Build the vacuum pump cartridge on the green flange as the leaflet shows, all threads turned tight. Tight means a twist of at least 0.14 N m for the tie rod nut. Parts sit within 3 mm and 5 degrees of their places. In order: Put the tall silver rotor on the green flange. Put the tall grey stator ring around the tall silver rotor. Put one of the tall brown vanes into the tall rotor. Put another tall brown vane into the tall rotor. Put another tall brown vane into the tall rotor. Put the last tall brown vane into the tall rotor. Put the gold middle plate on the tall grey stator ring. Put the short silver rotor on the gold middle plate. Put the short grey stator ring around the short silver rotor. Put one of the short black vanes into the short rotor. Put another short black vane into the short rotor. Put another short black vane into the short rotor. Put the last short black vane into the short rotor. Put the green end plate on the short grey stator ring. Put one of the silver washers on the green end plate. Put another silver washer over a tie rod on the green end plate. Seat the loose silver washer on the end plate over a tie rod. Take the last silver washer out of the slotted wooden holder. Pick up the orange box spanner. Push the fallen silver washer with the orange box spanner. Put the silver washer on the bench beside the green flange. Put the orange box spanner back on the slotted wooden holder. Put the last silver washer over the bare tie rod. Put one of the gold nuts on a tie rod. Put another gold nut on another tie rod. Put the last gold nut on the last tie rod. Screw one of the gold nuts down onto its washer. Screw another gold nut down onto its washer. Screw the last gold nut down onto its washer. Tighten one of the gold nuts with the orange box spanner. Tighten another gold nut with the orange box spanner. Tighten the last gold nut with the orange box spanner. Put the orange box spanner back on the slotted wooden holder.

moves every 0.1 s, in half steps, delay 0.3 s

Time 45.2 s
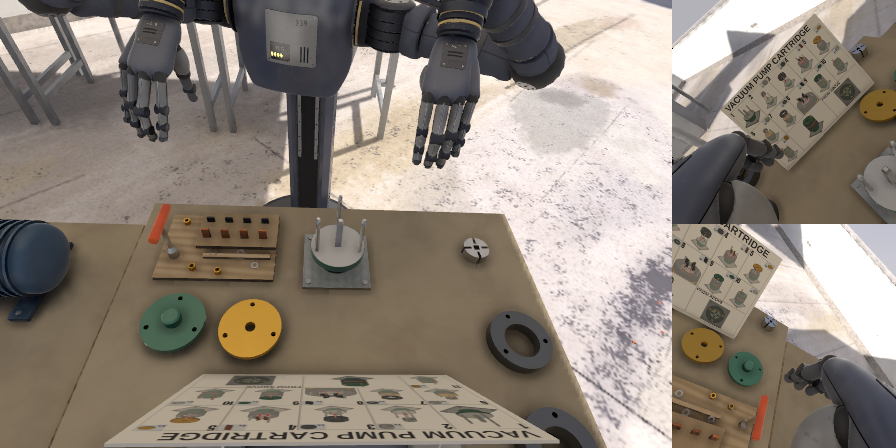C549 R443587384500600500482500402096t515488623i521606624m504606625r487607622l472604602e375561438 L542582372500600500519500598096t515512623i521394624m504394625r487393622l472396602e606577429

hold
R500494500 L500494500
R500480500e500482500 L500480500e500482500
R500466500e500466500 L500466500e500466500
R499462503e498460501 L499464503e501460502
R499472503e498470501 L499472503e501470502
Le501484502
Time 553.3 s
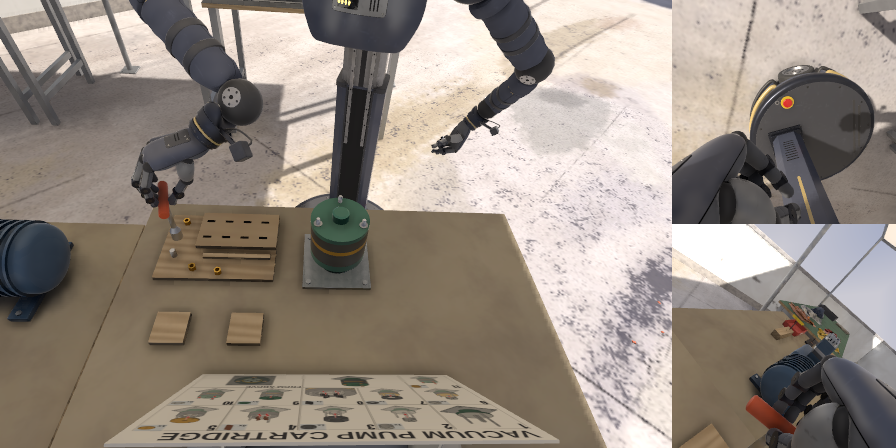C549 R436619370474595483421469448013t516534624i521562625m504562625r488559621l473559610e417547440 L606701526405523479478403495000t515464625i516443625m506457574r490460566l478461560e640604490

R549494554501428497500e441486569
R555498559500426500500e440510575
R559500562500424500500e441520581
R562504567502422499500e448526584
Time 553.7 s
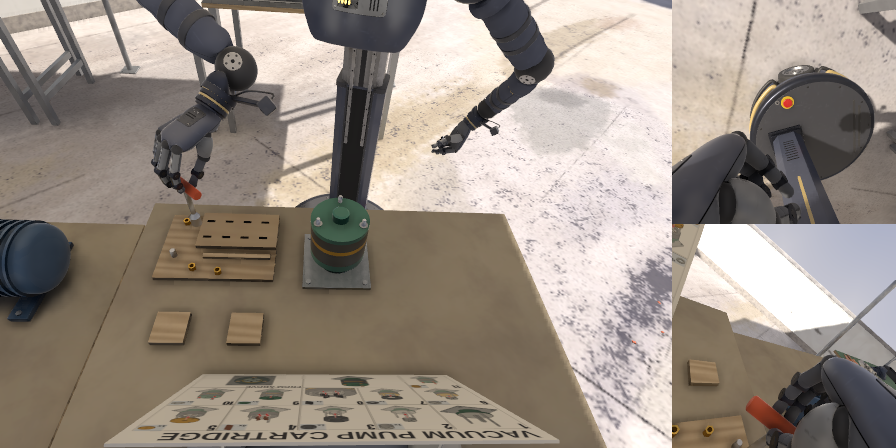C549 R447617380486595472459469414013t515534624i521562625m504562625r488559621l473559610e405542453 L606701526405523479478403495000t515464625i516443625m506457574r490460566l478461560e640605490

R567508570502422499500e462520572
R573510572499426498500e472516558
R574516573499430498500e480520545
R574520573502434499500
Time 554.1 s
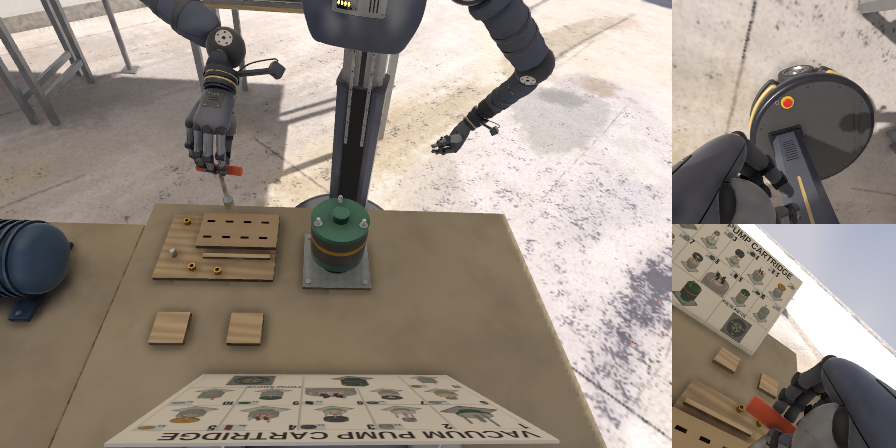C549 R462618395504595469513469406013t515534624i521562625m504562625r488559621l473559610e394546470 L606701526405523479478403495000t515464625i516443625m506457574r490460566l478461560e640604490

R575524572502438499500
R575526568502444499500
R574530566502450499500
R570534561500456500500
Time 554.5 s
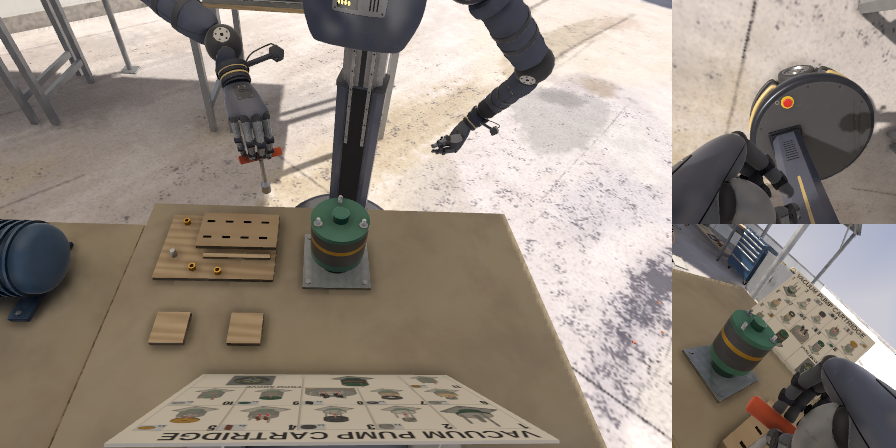C549 R479623412518595475556469423013t515534624i521562625m504562625r488559621l473559610e391549475 L606701526405523479478403495000t515464625i516443625m506457574r490460566l478461560e640604490

R565538557500462500500
R561538551502466499500e525526454
R558540546502472499500t498514495r500498499e526532456
R553542539500478500500e526544463
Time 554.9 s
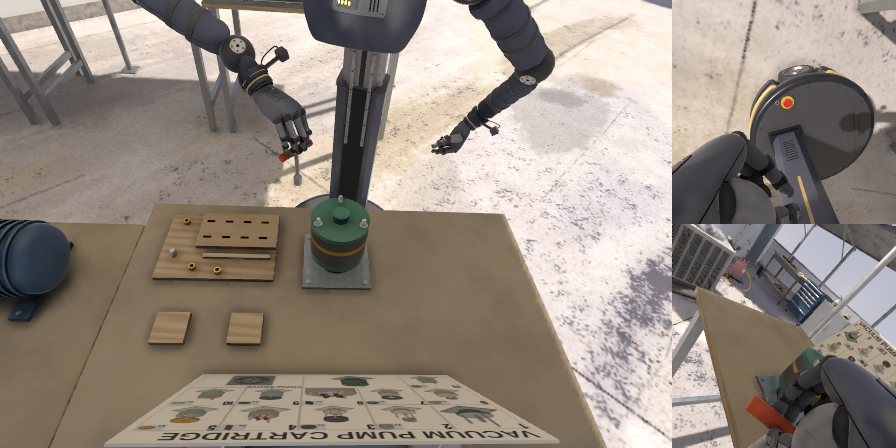C549 R492629424524595481576469442013t515534624i521562625m504562625r488559621l473559610e394554468 L606701526405523479478403495000t515464625i516443625m506457574r490460566l478461560e640604490

R547544533500482500500e525548469
R540546526500486500500e524544472
R535546522500488500500
R530546516500492500500
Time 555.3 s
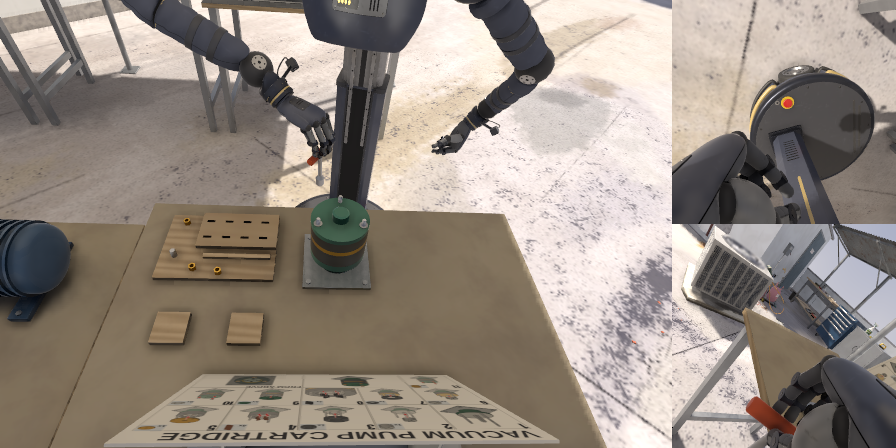C549 R506640434527595487586469458013t514534624i521562625m504562625r487559621l473559610e400563460 L606701526405523479478403495000t515464625i516443625m506457574r490460566l478461560e640604490

R526546514499494498500
R521544510
R517542508500496500500
R515538504
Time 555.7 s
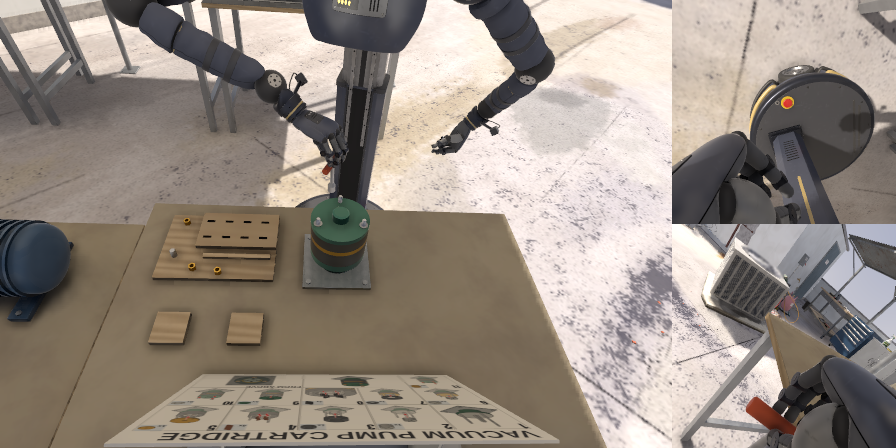C549 R512649437528595488588469463013t514534624i521562625m504562625r487559621l473559610e405573456 L606701526405523479478403495000t515464625i516443625m506457574r490460566l478461560e640604490

R511534502
R506524501
R503510501
hold
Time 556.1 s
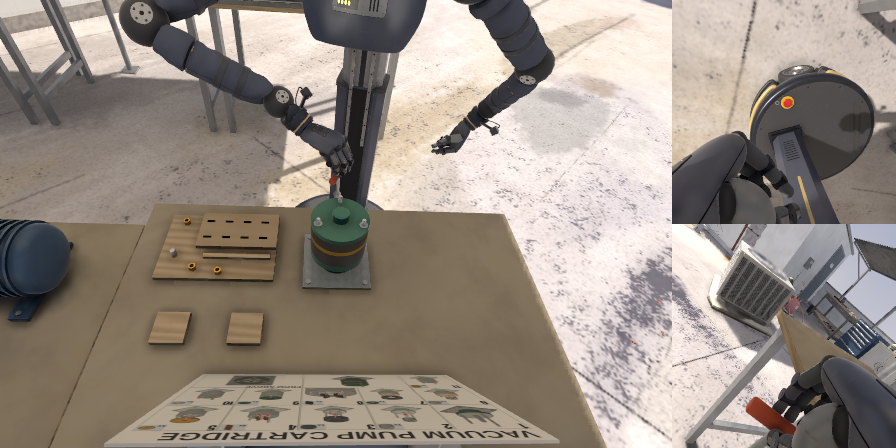C549 R515658438529595489588469465013t514534624i521562625m504562625r487559621l473559610e409582456 L606701526405523479478403495000t515464625i516443625m506457574r490460566l478461560e640604490

hold
hold
hold
hold
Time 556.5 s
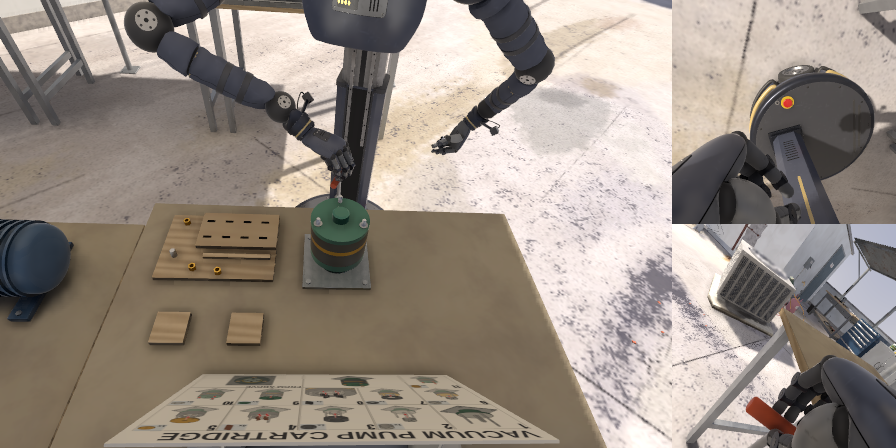C549 R515659438529595488588469465013t514534624i521562625m504562625r487559621l473559610e409583456 L606701526405523479478403495000t515464625i516443625m506457574r490460566l478461560e640604490

hold
L500502500
R500504500 L500506500e498510497
R500512500e501508494 L500512500e498516497
R500518500e501514494 L500520500e499520498
R500524500500498500500e499522498 L500526500e500526500
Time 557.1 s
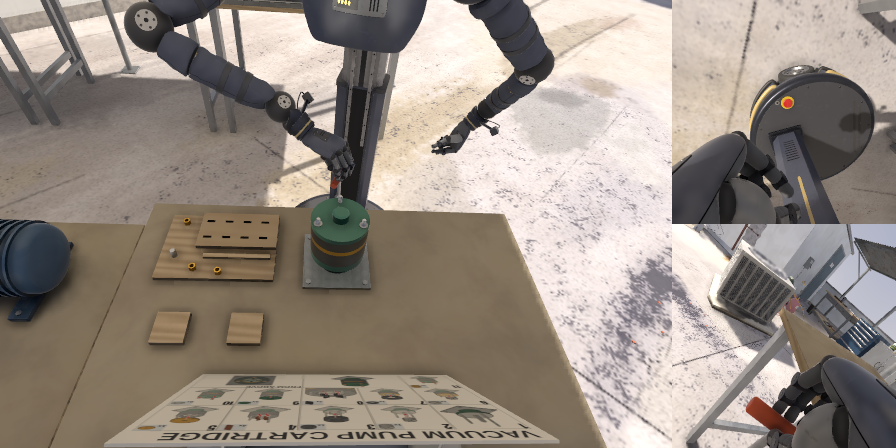C549 R515660438529595488588469465013t514534624i521562625m504562625r487559621l473559610e409584456 L607702526405523479478403495000t515464625i516443625m506457574r490460566l478461560e640605490

R500530500e500532500 L498530501e502532499
R500536500e500536500 L498536501e502536499
R498542501e500542500 L500542500e500542500
R500548500e499546503 L500548500e497546502
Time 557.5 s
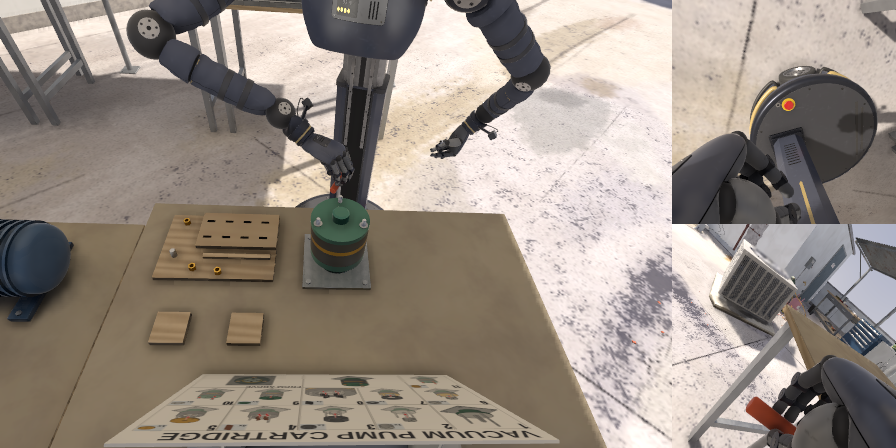C549 R515665438529595489589469465013t514534624i521562625m504562625r487559621l473559610e410589456 L606707526405523479478403495000t515464625i516443625m506457574r490460566l478461560e640611490

R500552500e501550504 L500552500e493550504
R500548500e501548502 L500550500e495546503
R500544500e500544500 L500544500e498544501
R500540500e500540500 L500540500e501540497
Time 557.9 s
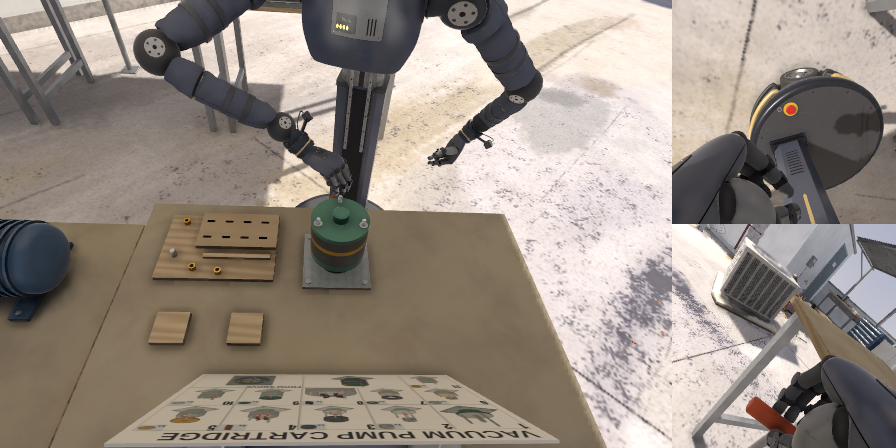C549 R515678438529595489589469465013t514534624i521562625m504562625r487559621l473559610e410599456 L606719526405522479478403495000t515464625i516443625m506457574r490460566l478461560e639621490

R500538500t500514495i500492498e500540500 L500540500e502540499
R500538500e500540500 L500540500e502540499
R498540501e500540500 L500542500e500540500
R498540501e500538500 L502540499e502540499
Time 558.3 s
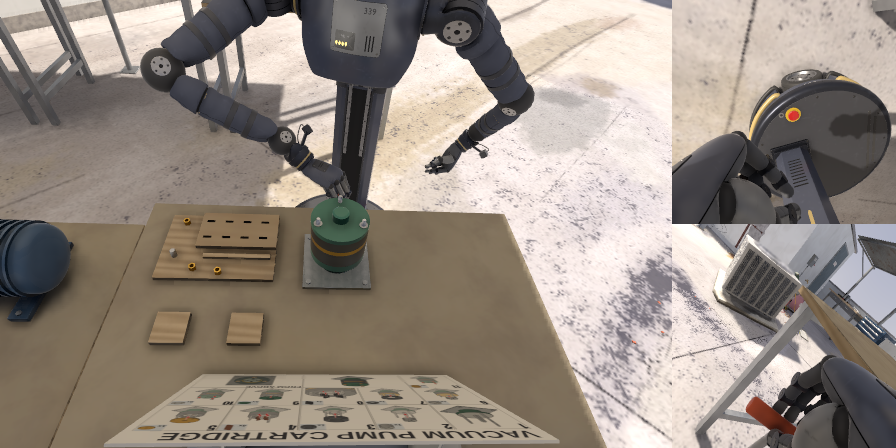C549 R515687438529595489589469465013t515534624i521562625m504562625r487559621l473559610e410609456 L606729526405523479478403495000t515464625i516443625m506457574r490460566l478461560e638631491

R500540500e500540500 L500540500e500540500
R500538500e500540500 L500540500e500540500
R500542500e500542500 L500542500e500542500
R500540500e500542500 L500540500e502542499
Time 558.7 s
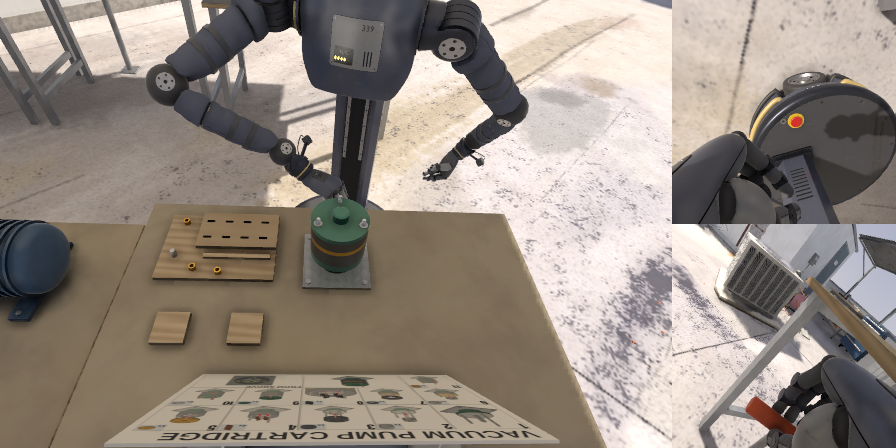C549 R515695438529595489589469465013t515534624i521562625m504562625r487559621l473559610e410618456 L606737526405523479478403495000t515464625i516443625m506457574r490460566l478461560e639640491

R500542500e500542500 L500542500e500542500
R500540500e500540500 L500542500e500542500
R500540500e500540500 L500540500e502540499
R500540500e500542500 L500542500e500542500
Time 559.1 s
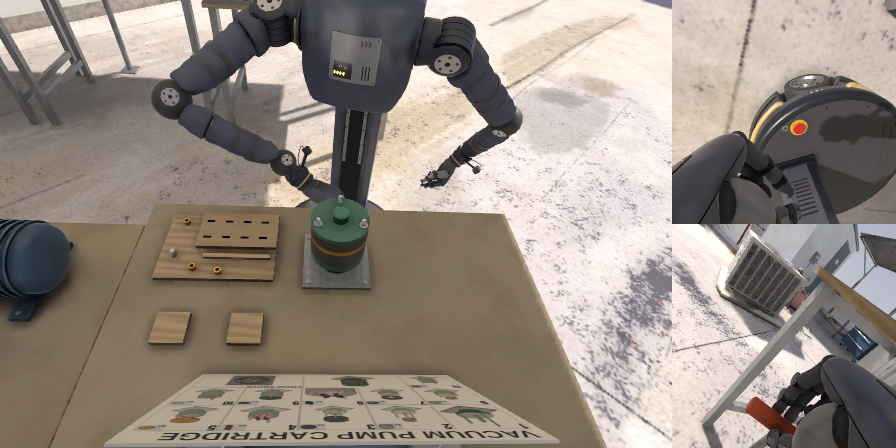C549 R515704438529595489589469465013t515534624i521562625m504562625r487559621l473559610e410627456 L606746526405523479478403495000t515464625i516443625m506457574r490460566l478461560e638649491

R500540500e500540500 L500542500e500542500
R498540501e500538500 L498540501e502540499
R500542500e500540500 L500542500e500540500
R500540500e500542500 L501540502e500540500
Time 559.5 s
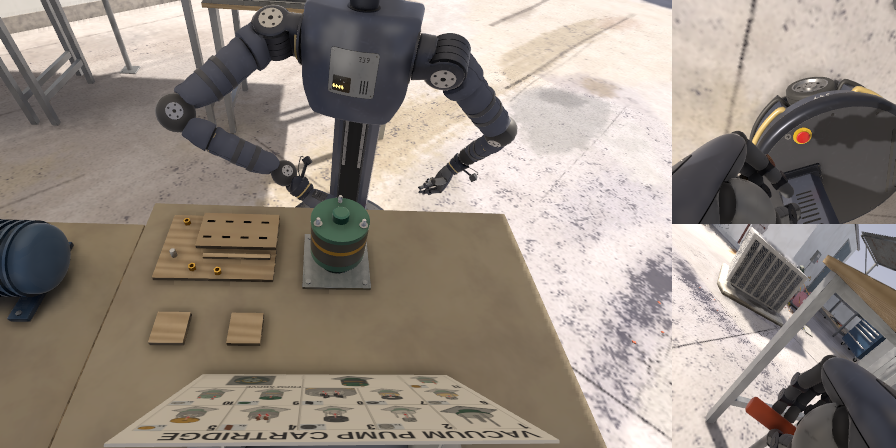C549 R515713438529595489589469465013t515534624i521562625m504562625r487559621l473559610e410636456 L606755526405522479478403495000t515464625i516443625m506457574r490460566l478461560e638658491

R500538500e500538500 L500538500e502540499
R500540500e500540500 L500540500e500540500
R500538500e500540500 L500540500e500540500
R500538500e500540500 L500540500e500540500
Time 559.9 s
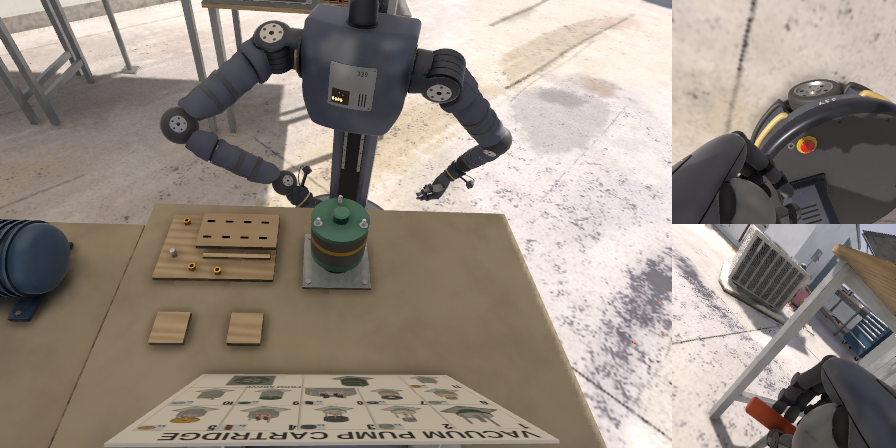C549 R515722438529595489589469465013t515534624i521562625m504562625r487559621l473559610e410645456 L606764526405523479478403495000t515464625i516443625m506457574r490460566l478461560e639667491

R500538500e500538500 L500538500e502538499
R500540500e500538500 L500540500e502540499
R500542500e500542500 L500544500e500542500
R500540500e500542500 L500542500e500542500
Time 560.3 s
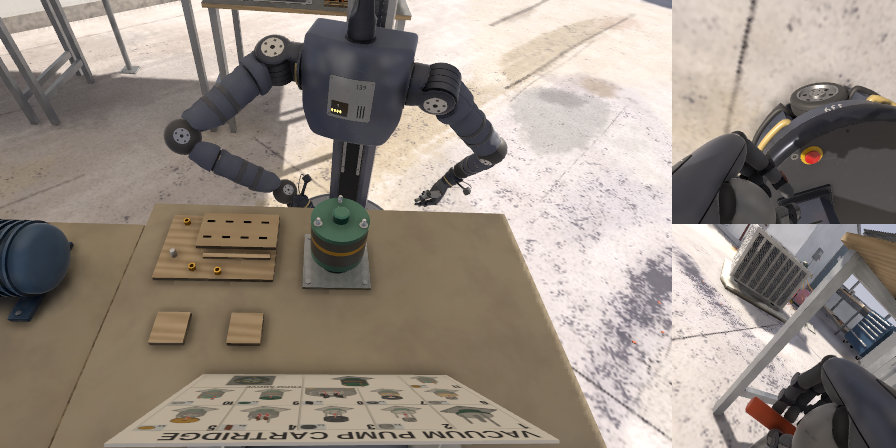C549 R515731438529595489589469465013t515534624i521562625m504562625r487559621l473559610e410654456 L606773526405523479478403495000t515464625i516443625m506457574r490460566l478461560e639676491

R498540501e500540500 L500540500e499542498
R498538501e500538500 L500538500e501540497
R500540500e500540500 L500540500e500540500
R500538500e500540500 L500540500e501538502
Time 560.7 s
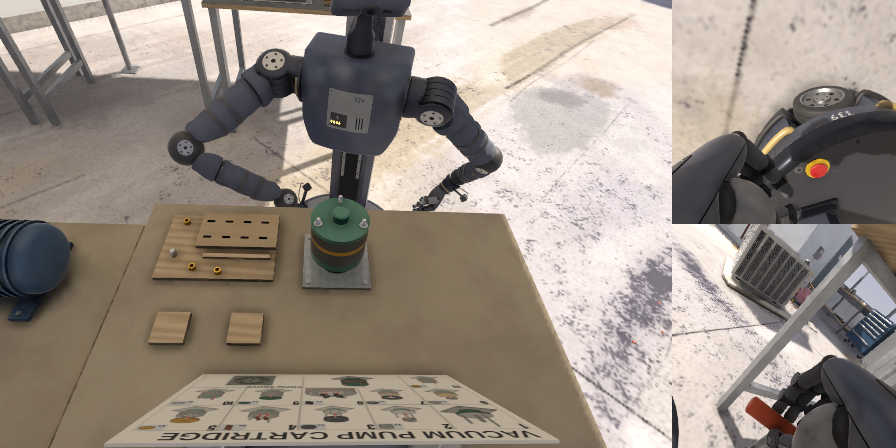C549 R515740438529595489589469465013t515534624i521562625m504562625r487559621l473559610e410663456 L606782526405523479478403495000t515464625i516443625m506457574r490460566l478461560e639685490

R500540500e500540500 L500542500e500540500
R500540500e500540500 L500540500e502540499
R500538500e499540498 L500538500e503540498
R500534500e498536497 L500534500e507536496
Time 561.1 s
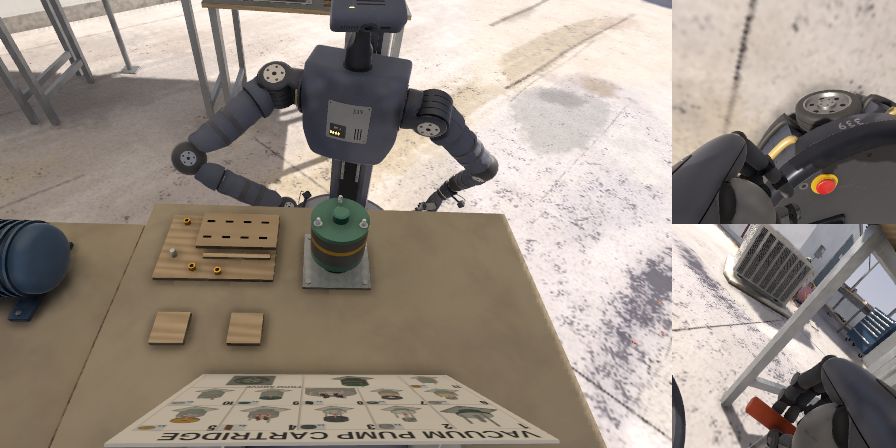C549 R515749438529595489589469465013t515534624i521562625m504562625r487559621l473559610e410672456 L606791526405523479478403495000t515464625i516443625m506457574r490460566l478461560e639694491

R500528500e498530497 L500528500e508532494
R500522500e499522498 L500522500e503524498
R500516500e500516500 L500518500e500518500
R500508500e500510500 L500512500
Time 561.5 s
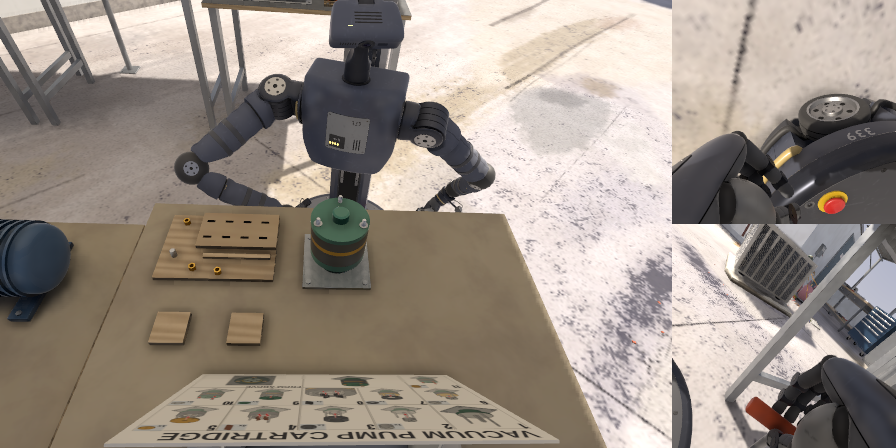C549 R515757438529595489589469465013t515534624i521562625m504562625r487559621l473559610e410680456 L606799526405523479478403495000t515464625i516443625m506457574r490460566l478461560e640702490

Re500504500
hold
hold
hold
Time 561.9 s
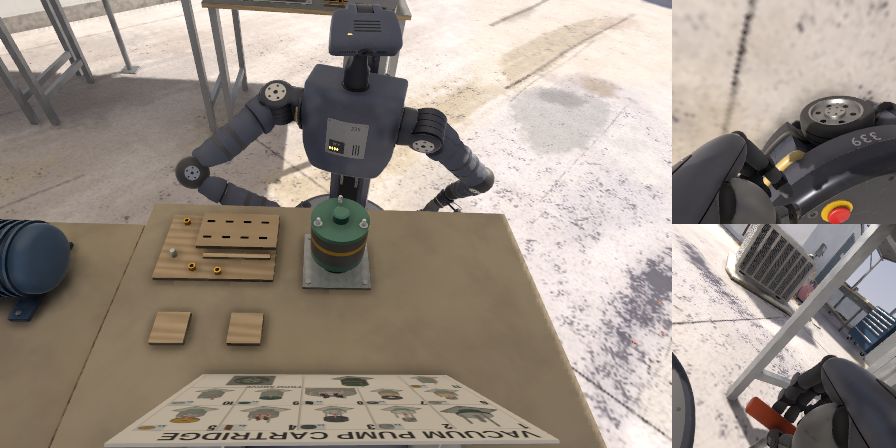C549 R515759438529595489589469465013t515534624i521562625m504562625r487559621l473559610e409682456 L606801526405523479478403495000t515464625i516443625m506457574r490460566l478461560e640705490

hold
Re496512515
Re491524530
Re491528533 L500500500
Re493526529
R500500500e494526531
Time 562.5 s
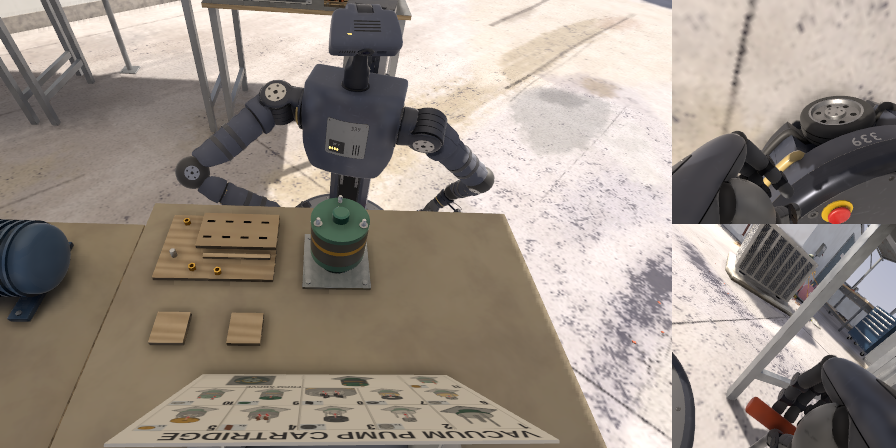C549 R515759438529595489589469465013t515534624i521562625m504562625r487559621l473559610e409685459 L606801526405523479478403495000t515464625i516443625m506457574r490460566l478461560e640705490

Re495526532
Re498526533
Re498526533
Rt501514495r501497499e499528534
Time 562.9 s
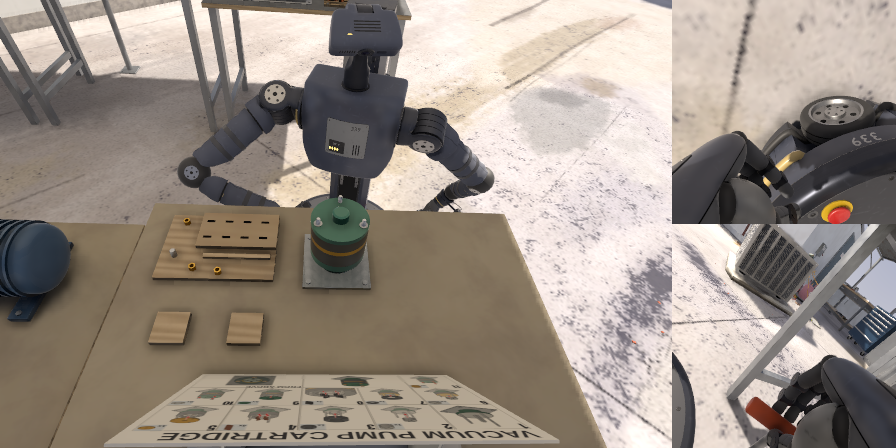C549 R515759438529595489589469465013t515534624i521562625m504562625r487559621l473559610e407690465 L606801526405523479478403495000t515464625i516443625m506457574r490460566l478461560e640705490

Re501530538
Re503530539
Re505532540
Re508534543
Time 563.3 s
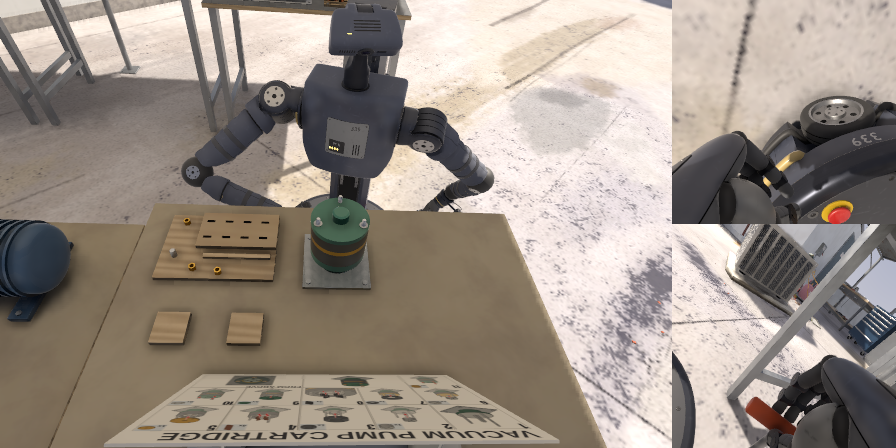C549 R515759438529595489589469465013t515534624i521562625m504561625r488559621l473559610e407696473 L606801526405523479478403495000t515464625i516443625m506457574r490460566l478461560e640705490

Re513536547
Re516538549
Re520540551
Re524540554
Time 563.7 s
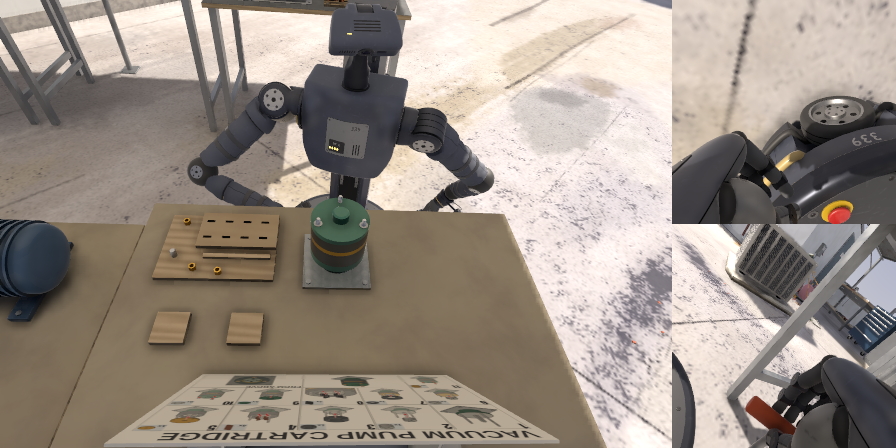C549 R515759438529595489589469465013t515534624i521562625m504561625r488559621l473559610e409704482 L606801526405523479478403495000t515464625i516443625m506457574r490460566l478461560e640705490

Rt499513496i499491497m500496498e530540555
Re537540557
Re544542557
R503500501e550540556
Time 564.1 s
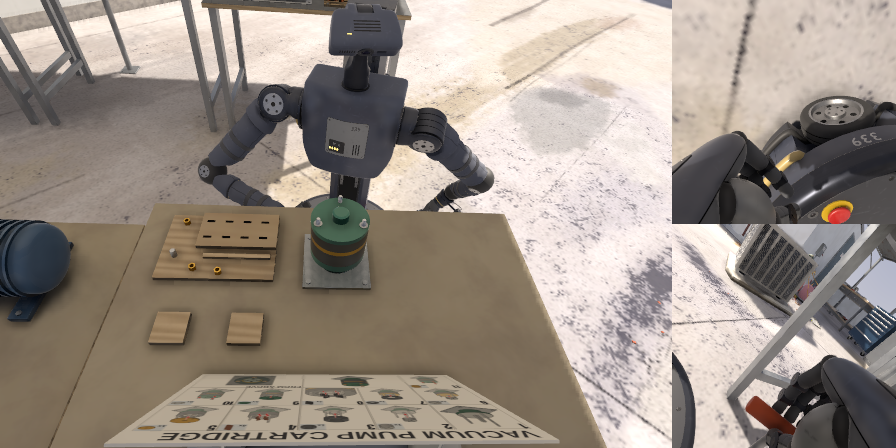C549 R515759438529595489589469465013t515534624i521562625m504561625r488559621l473559610e414712494 L606801526405523479478403495000t515464625i516443625m506457574r490460566l478461560e640705490

R517502503498498501500e546534532
R536504507498492501500e538524503
R548506511498488501500
R555506513498486501500
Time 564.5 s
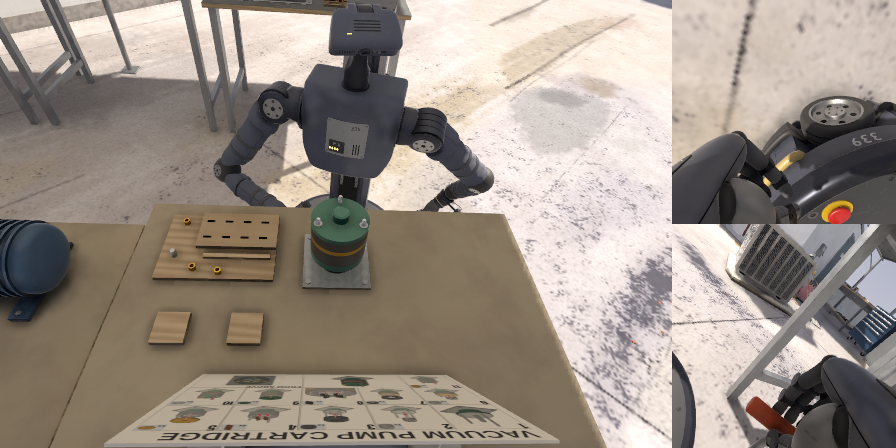C549 R516759438529595489589469466013t515534624i520562625m504561624r488558621l473559610e424721504 L606801526405523479478403495000t515464625i516443625m506457574r490460566l478461560e640705490

R557508517498486501500
R558508521498486501500
R560508527498484501500
R562506531499482498500
